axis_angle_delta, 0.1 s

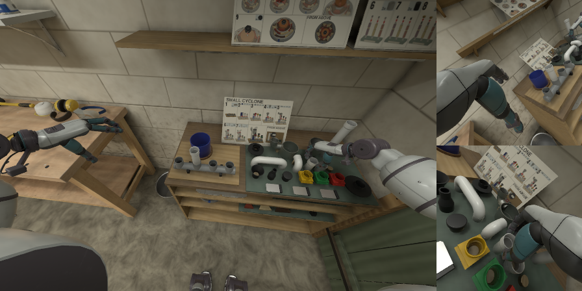R 632 -458 102, 1 0 -100, 87 50 0, 43, tips 22 27 153, 30 90 155, 6 90 154. L 444 482 335, 36 -20 -91, -79 45 -41, 119, tips 21 14 152, 30 -130 154, 6 -130 154. Base. Camera 121 8 754, 65 7 -75, 11 -99 0

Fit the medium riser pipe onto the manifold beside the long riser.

right position: 0.0 0.0 0.0; rotation: -0.94 -0.20 0.28 0.1; gripper: 3.0; thumb: 0.1 1.4 -0.4; index: 0.0 -0.9 -0.2; middle: 0.0 -0.3 -0.2
left position: 0.0 0.0 0.0
base: 0.0 0.0 0.0
